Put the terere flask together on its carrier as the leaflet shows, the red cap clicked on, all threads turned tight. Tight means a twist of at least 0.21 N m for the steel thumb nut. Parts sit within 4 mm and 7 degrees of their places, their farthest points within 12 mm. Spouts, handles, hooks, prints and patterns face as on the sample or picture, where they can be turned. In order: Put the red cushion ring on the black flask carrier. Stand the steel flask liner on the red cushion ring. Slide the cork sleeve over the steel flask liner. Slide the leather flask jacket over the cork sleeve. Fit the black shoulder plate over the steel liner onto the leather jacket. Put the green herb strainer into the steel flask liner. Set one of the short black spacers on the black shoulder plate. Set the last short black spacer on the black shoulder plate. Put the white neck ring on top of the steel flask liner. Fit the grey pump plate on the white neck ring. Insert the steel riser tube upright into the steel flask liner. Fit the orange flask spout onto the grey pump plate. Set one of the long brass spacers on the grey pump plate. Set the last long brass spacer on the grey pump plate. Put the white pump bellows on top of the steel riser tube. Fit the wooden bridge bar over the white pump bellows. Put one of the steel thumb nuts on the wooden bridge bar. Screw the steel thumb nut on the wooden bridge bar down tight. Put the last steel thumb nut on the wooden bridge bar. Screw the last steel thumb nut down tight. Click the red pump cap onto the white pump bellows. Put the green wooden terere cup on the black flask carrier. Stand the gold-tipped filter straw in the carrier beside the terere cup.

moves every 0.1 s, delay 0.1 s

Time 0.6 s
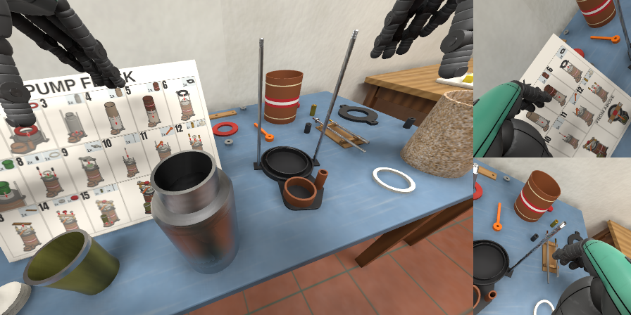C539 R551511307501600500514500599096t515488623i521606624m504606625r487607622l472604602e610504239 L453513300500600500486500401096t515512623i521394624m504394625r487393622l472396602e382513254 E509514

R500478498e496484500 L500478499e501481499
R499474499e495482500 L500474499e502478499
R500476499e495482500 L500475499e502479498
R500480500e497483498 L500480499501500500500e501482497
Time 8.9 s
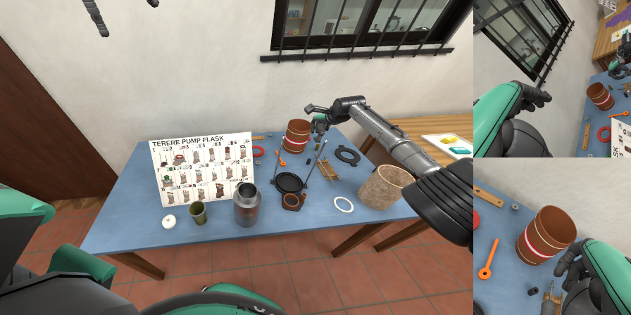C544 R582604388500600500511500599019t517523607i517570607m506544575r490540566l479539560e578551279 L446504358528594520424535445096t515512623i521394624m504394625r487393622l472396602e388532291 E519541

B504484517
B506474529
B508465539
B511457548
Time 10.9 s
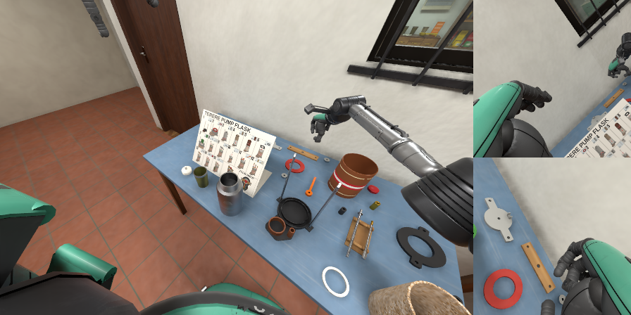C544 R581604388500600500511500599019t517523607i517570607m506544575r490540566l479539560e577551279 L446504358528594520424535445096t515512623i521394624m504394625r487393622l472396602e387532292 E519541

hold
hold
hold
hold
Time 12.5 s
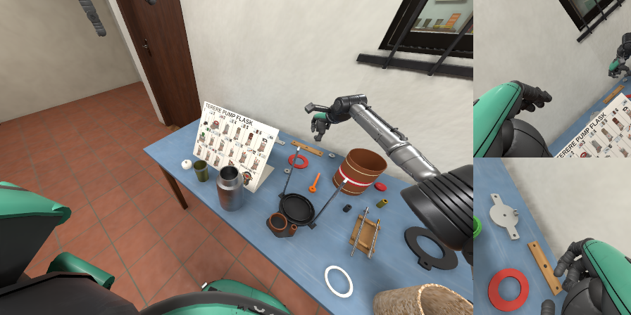C545 R581605386500600500511500599019t517523607i517570607m506544575r490540566l479539560e579553277 L446505357528594520424535445096t515512623i521394624m504394625r487393622l472396602e388532291 E519541

R500522500e507532500 L500523500e501525505
R500521499e507532500 L500520499e502524506
R500519500e507530500 L500519499e503524507
R500520500e506530501 L500520500e502524506
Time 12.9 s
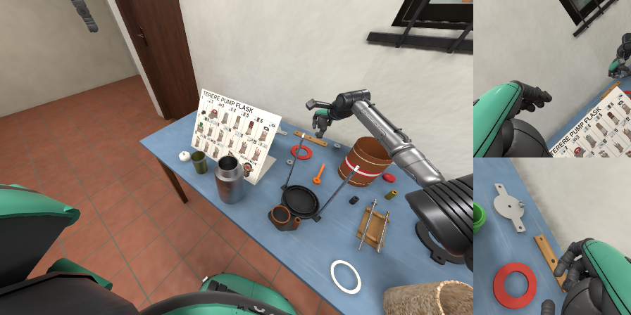C547 R579606382500600500511500599019t517523607i517570607m506544575r490540566l479539560e580557274 L445505353528594520424534445096t515512623i521394624m504394625r487393622l472396602e387534289 E519541

R500519500e506530501 L500519500e502523506
R500520500e506530501 L500520500e502523506
R501520500e505530502 L500520500e502524506
R500520500e505531502 L500521500e502524506
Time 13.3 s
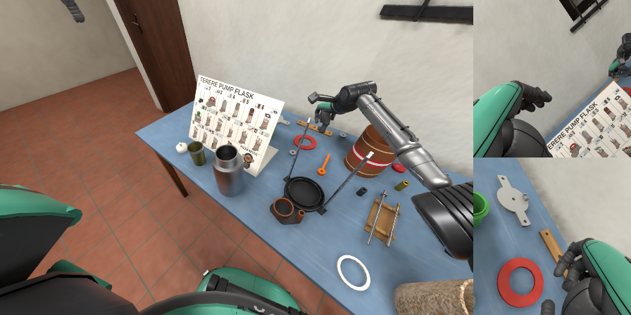C549 R578604379500600500511500599019t517523607i517570607m506544575r490540566l479539560e581560270 L443504350528594520424534445096t515512623i521394624m504394625r487393622l472396602e387534287 E519541

R500520500e505532502 L500521499e502524507
R500520500e505532502 L500520499e503525508
R500519500e505532502 L500519499e503525509
R500518500e504533502 L500519498e504526510
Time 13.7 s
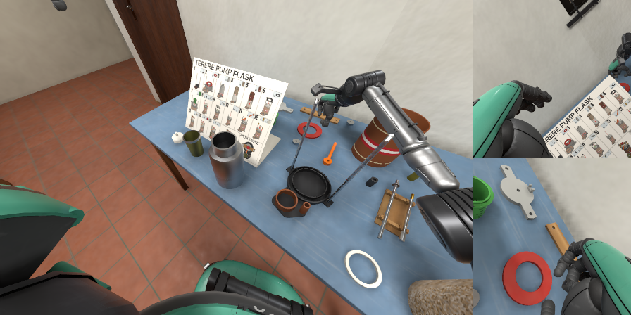C551 R576602374500600500511500599019t517523607i517570607m506544575r490540566l479539560e582562267 L442502345528594520424534445096t515512623i521394624m504394625r487393622l472396602e386534285 E519541

R500516499e504533503 L499517498e505525512
R500509499e503530503 L499511498e507521514
Re500518502 L499504497501500500500e506512511
R499498500501500500500
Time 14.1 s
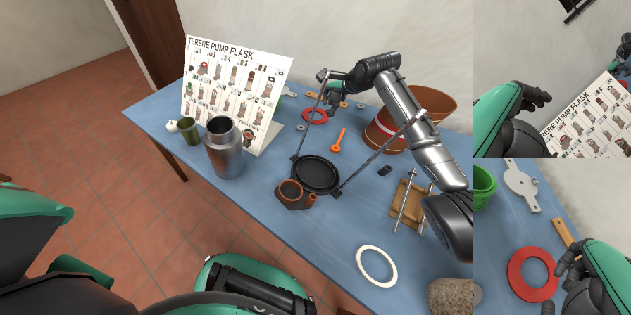C554 R574596370500600500511500599019t517523607i517570607m506544575r490540566l479539560e582565263 L439497339528594520424534445096t515512623i521394624m504394625r487393622l472396602e386533285 E519541

hold
hold
hold
R500503501
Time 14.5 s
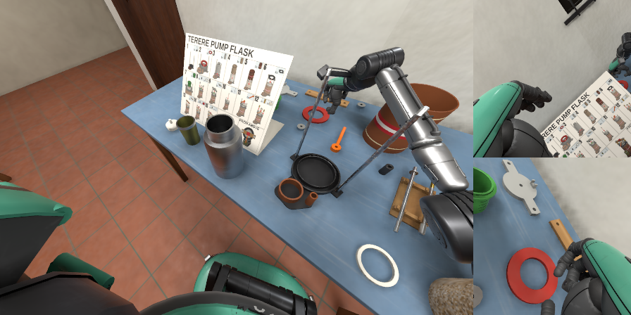C554 R574596370500600501511499599019t517523607i517570607m506544575r490540566l479539560e582567264 L439496339528594521424535445096t515512623i521394624m504394625r487393622l472396602e387534286 E519541

R498506503499499500500
R496510505499498500500
R496515504
R498518501500499500500
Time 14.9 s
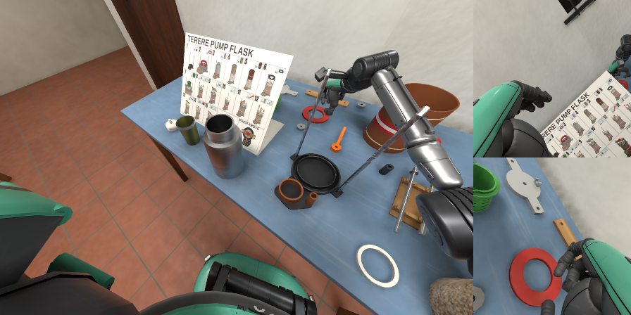C554 R573598371500600500509500600019t517523607i517570607m506544575r490540566l479539560e580566264 L439496339528594521424535445096t515512623i521394624m504394625r487393622l472396602e387534286 E519541

R500513500
hold
hold
hold
R500509499500499500500
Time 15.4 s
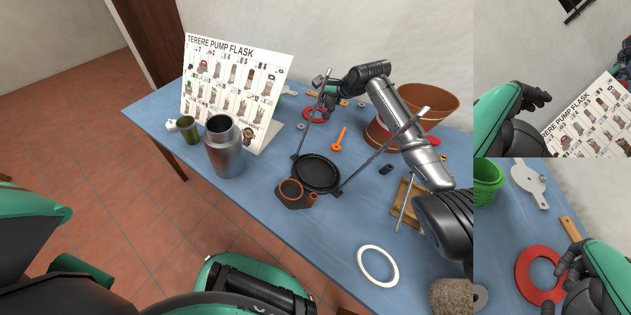C554 R573603371500600500509500600019t517523607i517570607m506544575r490540566l479539560e579567264 L439496339528594521424535445096t515512623i521394624m504394625r487393622l472396602e387534286 E519541

R501518498
R501522498500499500500
R500520499
R500518499
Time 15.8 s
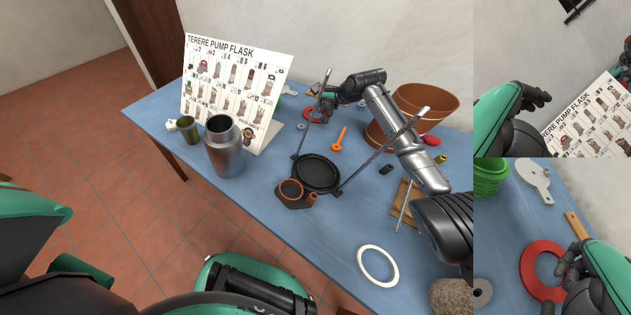C554 R573608371500600500507500600019t517523607i517570607m506544575r490540566l479539560e579569263 L439496339528594521424535445096t515512623i521394624m504394625r487393622l472396602e387534286 E519541

R500515499
R500509500
hold
hold
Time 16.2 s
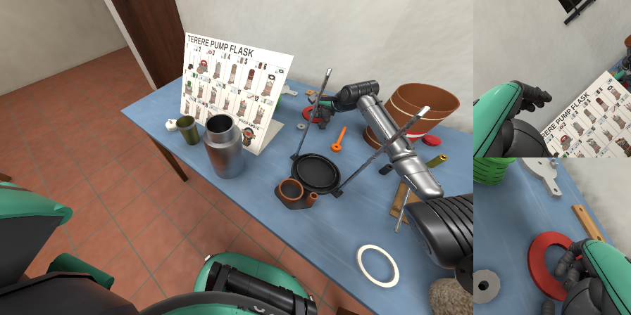C554 R573614371500600500507500600019t517523607i517570607m506544575r490540566l479539560e578570263 L439496339528594521424535445096t515512623i521394624m504394625r487393622l472396602e387534286 E519541

hold
Rt501505500i500496501
hold
R500502499i501496501
R500502499500500500500t500502500i500495501
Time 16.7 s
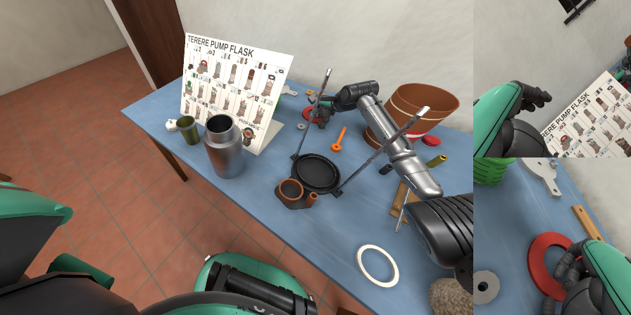C554 R573614371500600500507500600013t517527607i517567607m506544575r490540566l479539560e578570263 L439497339528594521424535445096t515512623i521394624m504394625r487393622l472396602e387534286 E519541

Rt500502500
Rt500502500i500495500
Rt500503500i500495500
Rt500503500i500498500
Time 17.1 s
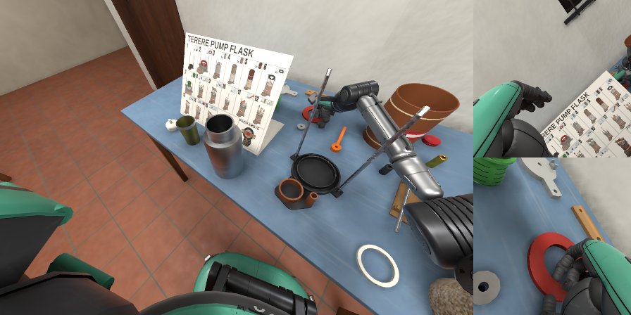C554 R573614371500600501507499600008t517529607i518562608m506544575r490540566l479539560e578571262 L439497339528594521424535445096t515512623i521394624m504394625r487393622l472396602e387534286 E519541

Rt500501499i500499499m500500499
Rt501503498i501497498m500500497r500500498l500500498
Ri501496498r500500497
Rt501504499i501495499m500500497r500500497l500500497
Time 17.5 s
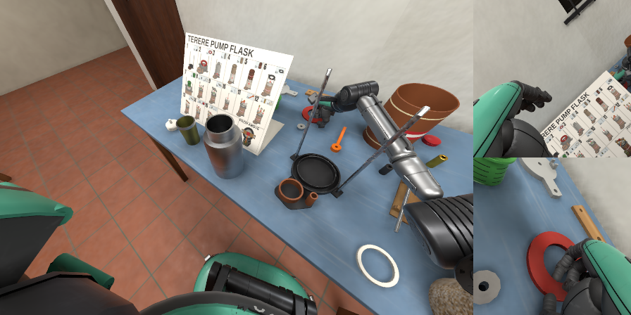C554 R573614371500600500507500600007t518531606i518561607m507544573r490540565l479539558e578571262 L439497339528594521424535445096t515512623i521394624m504394625r487393622l472396602e387534286 E519541

R500500499m500500497r500500497
R500496499m500500497r500500497l501500498
R500492499t500504498m500500497r500500497l501501498
R501487500
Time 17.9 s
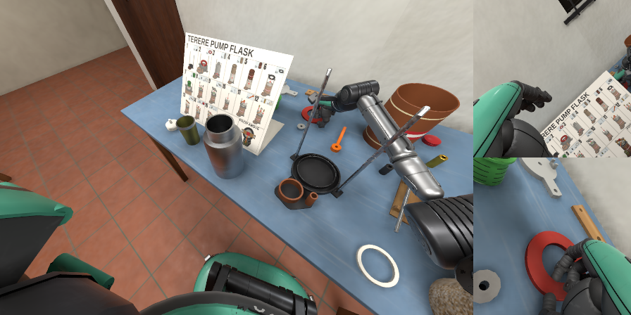C554 R573613371500600500507500600007t518531607i518561608m507544569r491540561l479539556e578571262 L439496339528594521424535445096t515512623i521394624m504394625r487393622l472396602e387534286 E519541

R500483500m500500497r500500497l500500498
R500480500
R500479500m500500497r499501498l500500498
R500480500
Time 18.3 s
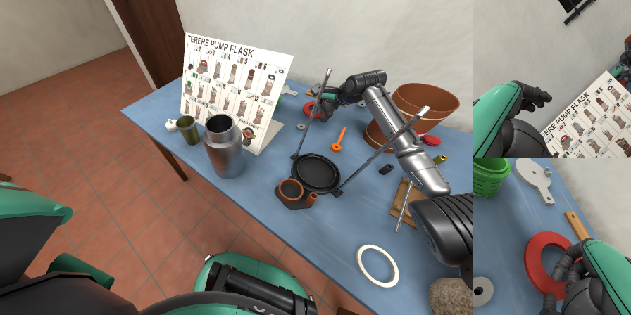C554 R573606371500600500507500600006t517531607i518561608m507544566r491540558l479540553e579569263 L439496339528594521424535445096t515512623i521394624m504394625r487393622l472396602e387534286 E519541

R500486500
Rm500501498r500501499l500501499
hold
hold
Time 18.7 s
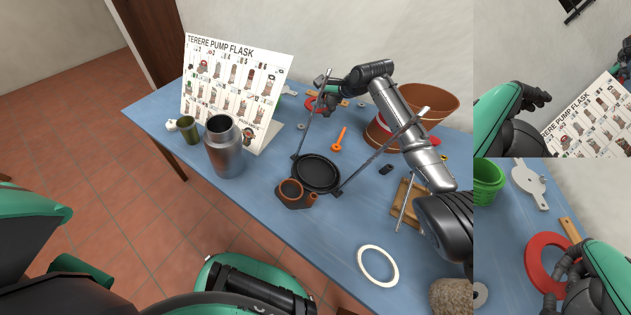C554 R573602371500600500507500600006t517531607i518561608m507544563r490541557l479541552e580568264 L439497339528594521424535445096t515512623i521394624m504394625r487393622l472396602e387534286 E519541

R498490496500494500500i501495497r500501499l500501499
R497479492499487500500
R496465486499479499500
R495456481498473499500t501503498i500495498r499502499
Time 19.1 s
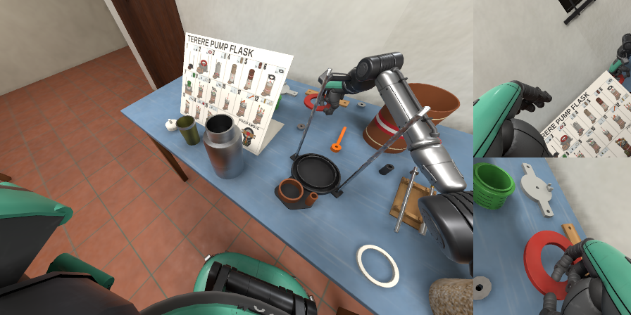C554 R572596369500600499495501600007t517532607i519561608m507545563r490542556l478542551e581567263 L439497339528594521424535445096t515512623i521394624m504394625r487393622l472396602e387534286 E519541

R494449479497468499500
R493447478497466499500
R492446477497466499500
R493447477497466499500
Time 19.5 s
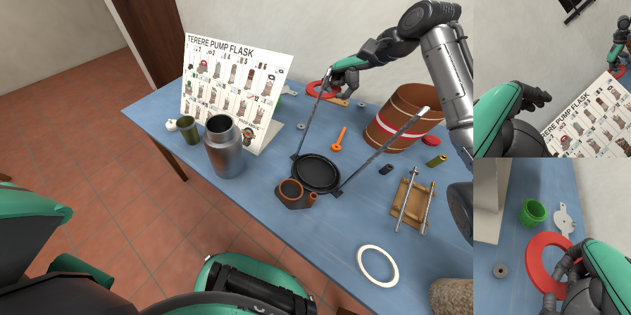C554 R570576360504600497451505587007t518531607i518561608m507545563r489543555l478542551e586560264 L439497339528594521424535445096t515512623i521394624m504394625r487393622l472396602e387534286 E519541

R493446477497466499500
R492446477497466499500
R492446477497466499500e496454512
R492446477496466499500e495447509
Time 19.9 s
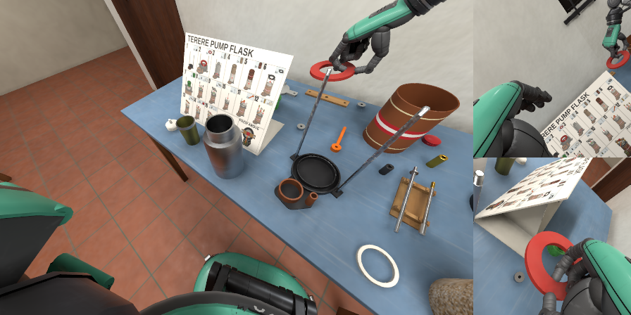C554 R567553350508600496416509554007t518531607i518561608m507545563r489543555l478542551e586546269 L439497339528594521424535445096t515512623i521394624m504394625r487393622l472396602e387534286 E519541

R493446475496466499500e494442506
R493447474497467499500e491442503
R495454476498473500500e495447496
R497462477498479500500e499451491
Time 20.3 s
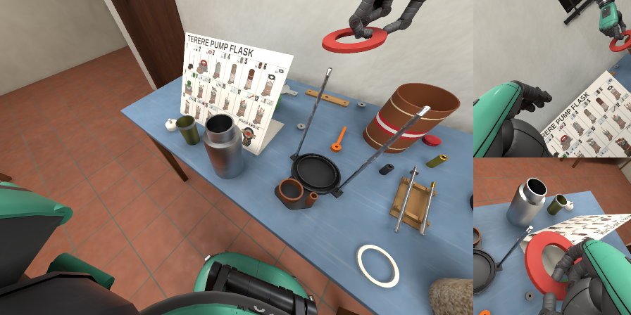C554 R564532340512599497401512508007t518531607i518561608m507545563r489543555l478542551e584524272 L439496339528594521424535445096t515512623i521394624m504394625r487393622l472396602e387534286 E519541

R499467478499482499500e500455487 Le500500500
R499467476499483499500e500456483 Le499500500
R499468472499484500500e501457480
R500469469499484500500e501459475
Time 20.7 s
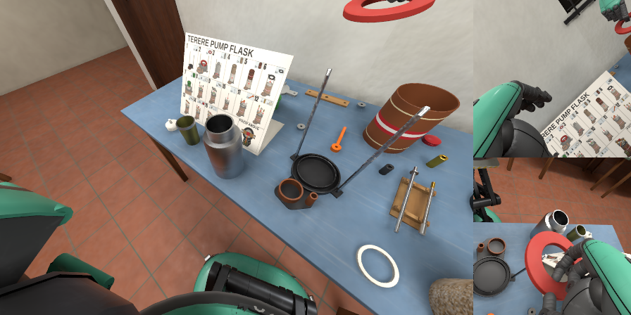C554 R563518330514599499403514481007t518531607i518561608m507545563r489543555l478542551e584504266 L439496339528594521424535445096t515512623i521394624m504394625r487393622l472396602e386534285 E519541

R500488468500485500500e515472473
R499515469500486500500e531494473
R499541479500490501500e535511480
R499555492500495501500e529519487
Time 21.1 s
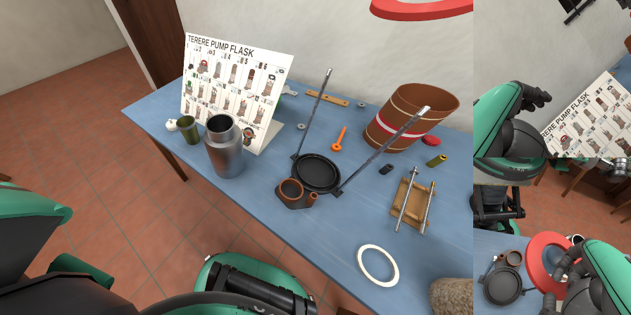C554 R563517318515599502409514461007t518531606i518561608m507545563r489543555l478542551e590493256 L439496339528594521424535445096t515512623i521394624m504394625r487393622l472396602e386533285 E519541

R498563499e523522494 Le502501503
R497564501e518522496
R498563500e515522497
R499563500501500501500e513523500
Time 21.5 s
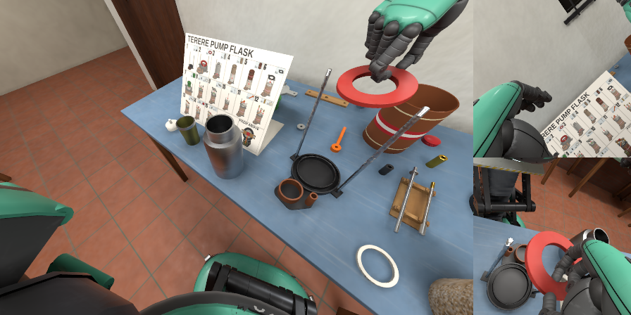C554 R562544317514599502410514459007t518531606i518561608m507545563r489543555l478542551e600502252 L439497339528594521424535445096t515512623i521394624m504394625r487393622l472396602e387534286 E519541

R499563501e511523501
R498562501e507523503
R498563500e505524504
R498562501501500501500e503523505
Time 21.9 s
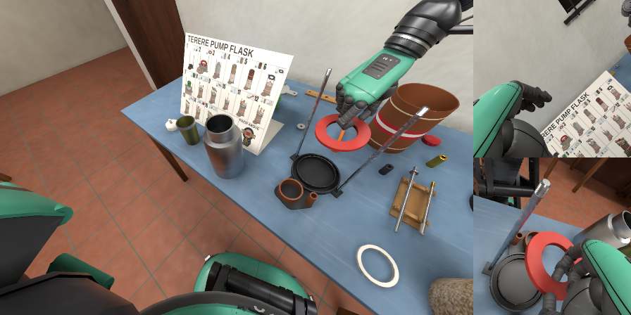C554 R561571317513599503410513459007t518531606i518561608m507545563r489543555l478542551e604511253 L439496339528594521424535445096t515512623i521394624m504394625r487393622l472396602e387534286 E519541

R498561501
R498558500
R499547500
R500534500501500500500e498513504
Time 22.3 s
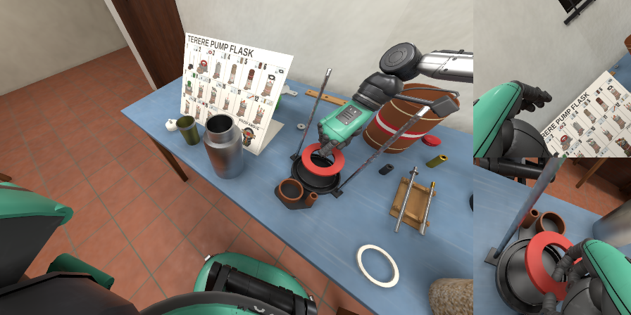C554 R560596317513599503410513459007t518531606i518561608m507545563r489543555l478542551e605522255 L439497339528594521424535445096t515512623i521394624m504394625r487393622l472396602e387534286 E519541

R500519500
hold
hold
hold
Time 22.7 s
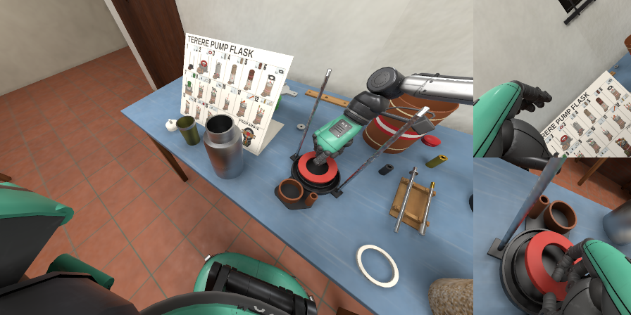C554 R560604318513599504410513459007t518531606i518561608m507545563r489543555l478542551e604526257 L439497339528594521424535445096t515512623i521394624m504394625r487393622l472396602e387534286 E519541

hold
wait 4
R503503499501500500500
R505508499
R503510498501500500500
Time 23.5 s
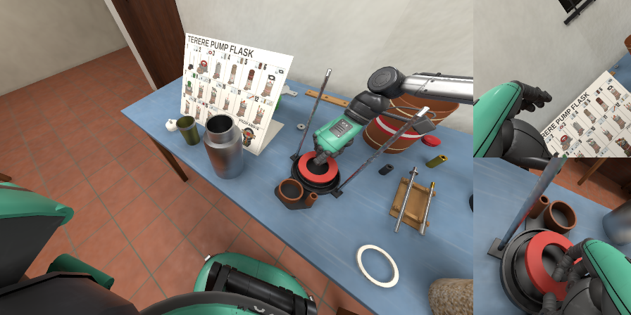C554 R561604318513599505410513459007t518531606i518561608m507545563r489543555l478542551e605526256 L439497339528594521424535445096t515512623i521394624m504394625r487393622l472396602e387534286 E519541

R500509499
R498509499
R498508499t499503499i501494497
hold
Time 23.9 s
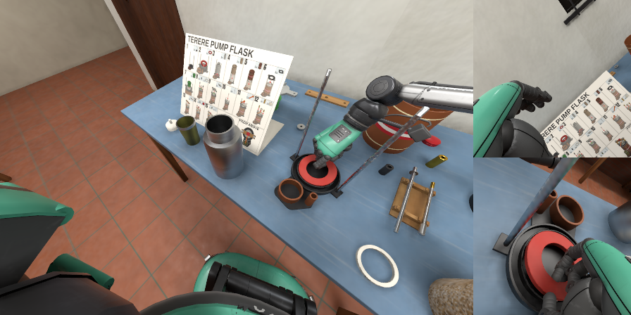C554 R561608317513599505410514459007t518531606i518561608m507545563r489543555l478542551e605528256 L439497339528594521424535445096t515512623i521394624m504394625r487393622l472396602e387534286 E519541

hold
hold
Rt500502499i500497499
Rt501500500i500500501
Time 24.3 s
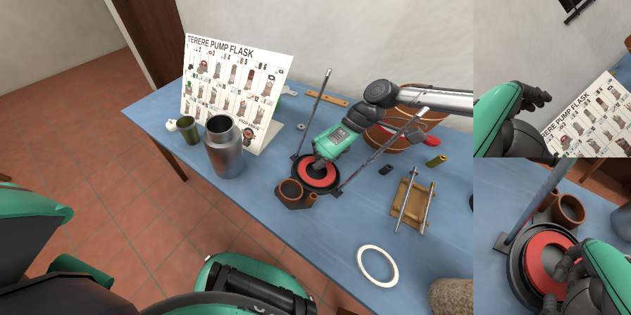C554 R561609317513599505410514459007t517531607i518561608m507545563r489543555l478542551e605529256 L439497339528594521424535445096t515512623i521394624m504394625r487393622l472396602e387534286 E519541

Rt500499500i500501500
Rt500498500i500502499
Rt500497500i500502499
Rt500497500i500503500
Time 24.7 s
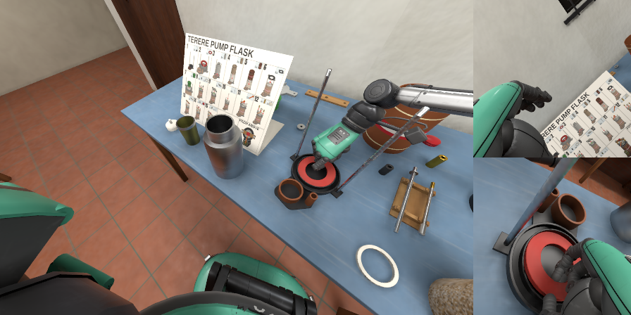C554 R561609317513599505410514459009t517530607i518562608m507545563r489543555l478542551e605529256 L439497339528594521424535445096t515512623i521394624m504394625r487393622l472396602e387534286 E519541

Rt500495500i499506500m500499504r500498504l500499503
Rm500499506
Rm500500506r500498507l501498506
Rt500499499m500500506r500500504l501499503
